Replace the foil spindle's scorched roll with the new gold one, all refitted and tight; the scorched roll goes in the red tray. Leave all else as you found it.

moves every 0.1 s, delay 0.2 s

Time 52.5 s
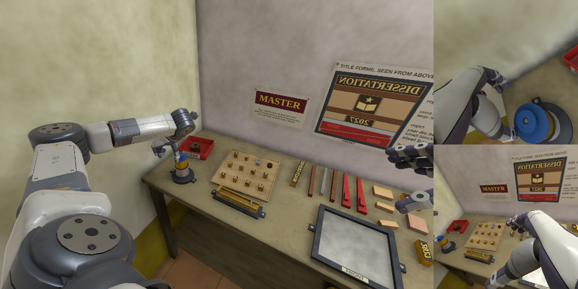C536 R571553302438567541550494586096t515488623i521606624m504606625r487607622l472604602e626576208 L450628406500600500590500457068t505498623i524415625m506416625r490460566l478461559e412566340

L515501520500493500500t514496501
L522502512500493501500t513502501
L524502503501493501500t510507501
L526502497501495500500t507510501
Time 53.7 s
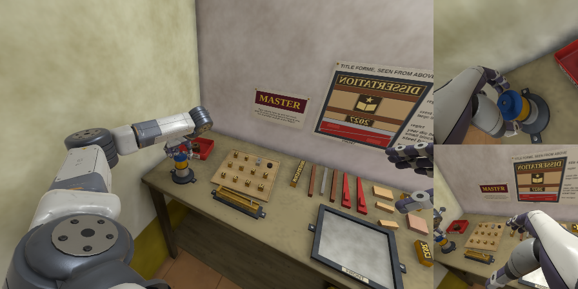C536 R571553302438567541550494586096t515488623i521606624m504606625r487607622l472604602e626575208 L463628406500600501596500471061t516492624i524415625m506416625r490460566l478461559e424574346

L500501500t500495500i500505500m501505500
L500502500
Lt500495500i500505500m500505500
L500502501t500496500i500505500m500505500
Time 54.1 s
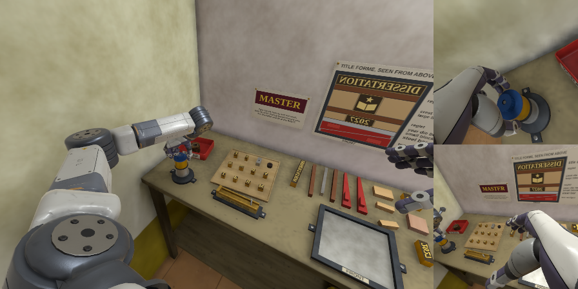C536 R571554302438567541550494586096t515488623i521606624m504606625r487607622l472604602e626575208 L463628406500600500596500472059t515490624i524416625m506417625r490460566l478461559e424574346

Lt500501500i500505500m499500500
Li500505500m500499500
Lt500496500i499501500m500502500
L501501500500504500500t501487499i499505499m500507499r500499498l501500498
L501500500500523500500t501479497i499509499m500511498r500500497
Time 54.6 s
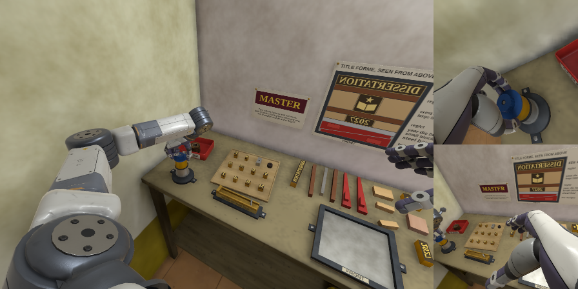C536 R571554302438567541550494586096t515488623i521606624m504606625r487607622l472604602e626575208 L463629406500600500596500472051t515488624i524423626m506420625r490460566l478461559e424574346

L500500500500544500500t502478496i499512498m500511497r500500497l501500497
L500500500500556499500t501478496i499513498m500513497r500500497
L500500500500560499500t500479496r500500497l500500498
L501500500500559500500t497478496m501511498r500500497l500500498
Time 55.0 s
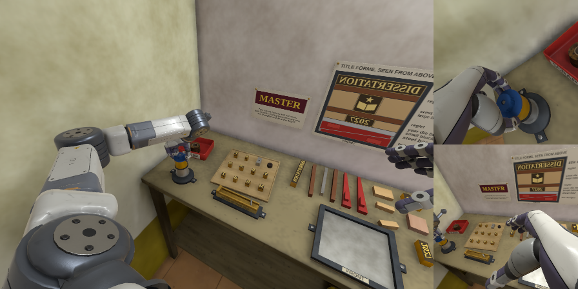C536 R571554302438567541550494586096t515488623i521606624m504606625r487607622l472604602e626575208 L463629406500600500584500445047t516485624i524423625m505421625r490460563l479460557e418571343

L502500500500558500500t494478496r500500497l500499498
L502500500500554499500
L501499499500549499500t491479496m501509498r500499497l500499498
L501498499501539499500t487480496i500514498m501508498l500499498
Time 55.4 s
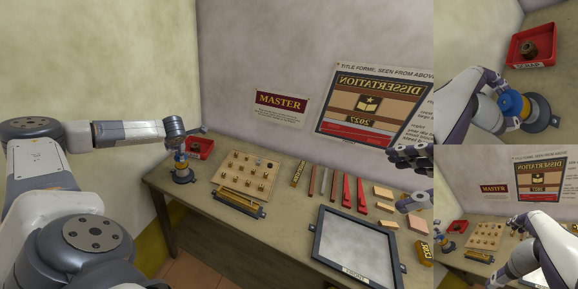C536 R571553302438567541550494586096t515488623i521606624m504606625r487607622l472604602e626575208 L463629406499600499518499402046t521484624i523423625m505424625r490460560l479460554e404558333

L499498501501523499500t485482496m501510497l500499498
L499498501t483482496r499499499
hold
hold
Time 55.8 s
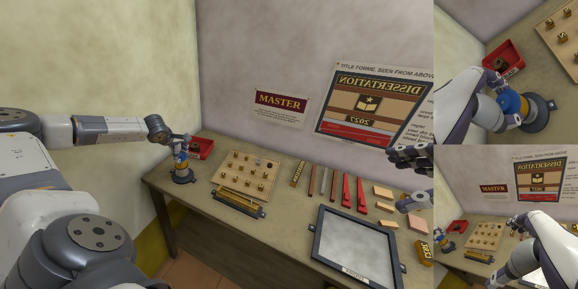C536 R571554302438567541550494586096t515488623i521606624m504606625r487607622l472604602e626575207 L463629405499600499467499406042t525482624i523425626m505424626r490459557l478459552e399552328

L499497500t493489498i501507499m501505498
L499496500t498498500i500501500m500501500
L499494500t500502500i500498500m500498500
L499491500t498504500i499497500m500497500
L500483500t496508500i500493500m500493499r500501502l500501501
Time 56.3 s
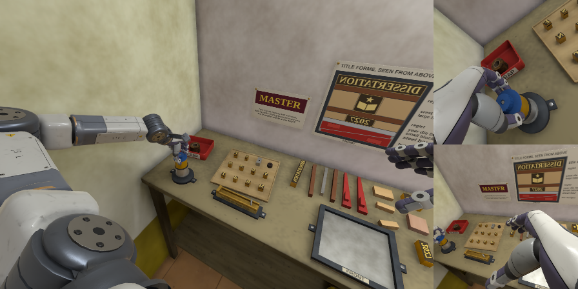C536 R571554302438567541550494586096t515488623i521606624m504606625r487607622l472604602e626575207 L463629405500600499466499406044t527482624i523423626m504423626r490459557l478458551e399552328

L500476498502501500500t491514499i500487499m501487499r500501504l500500503
L500467492505500500500t491511500i501490500m501490500l501502505
L500462484509500500500t493505500i501495500r500500506l500501503
L500462477513500500500m501500500l501502503e484477473
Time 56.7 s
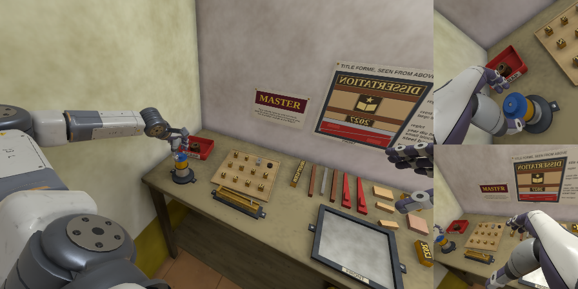C536 R571554302438567541550494586096t515488623i521606624m504606625r487607622l472604602e626575208 L463621405500600502464501407066t521494624i523413625m505413625r490460559l478459554e398550327

L500467474515500500500t498499500r500500504l501501503
L500476478513500500500
L501484485509500500500l500500502
L501492493505500500500r500500501
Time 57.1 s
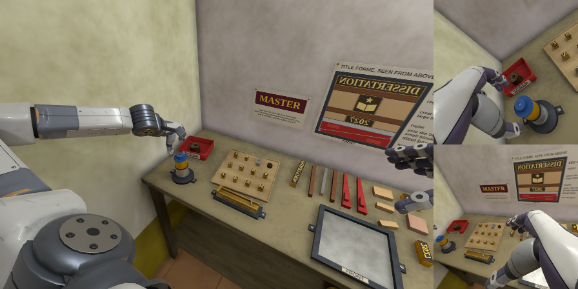C536 R571554302438567541550494586096t515488623i521606624m504606625r487607622l472604602e626576208 L463607397500598520465518408070t516496624i524410626m506411625r490460565l479461558e393541317

L500498498
hold
hold
L500500500
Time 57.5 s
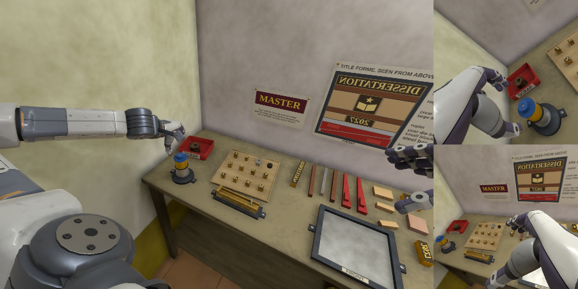C536 R571554302438567541550494586096t515488623i521606624m504606625r487607622l472604602e626576208 L463604394500596526465524410070t515496624i524410626m506411625r490460566l478461559e390539313

hold
hold
hold
hold
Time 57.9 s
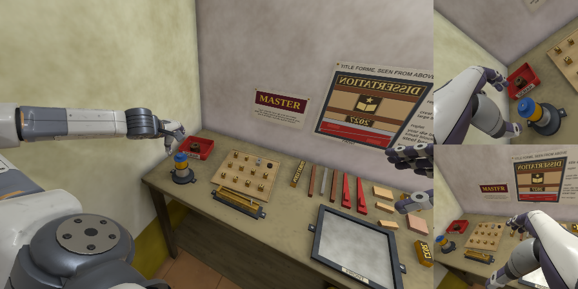C536 R571554302438567541550494586096t515488623i521606624m504606625r487607622l472604602e626576208 L463604394500597526465524410070t515496624i524410626m506411625r490460566l478461559e390539313

hold
hold
hold
hold
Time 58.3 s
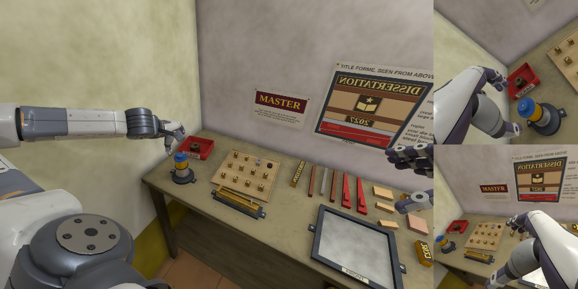C536 R571554302438567541550494586096t515488623i521606624m504606625r487607622l472604602e626576208 L463604394500597526465524410070t515496624i524410626m506411625r490460566l478461559e390539313

done
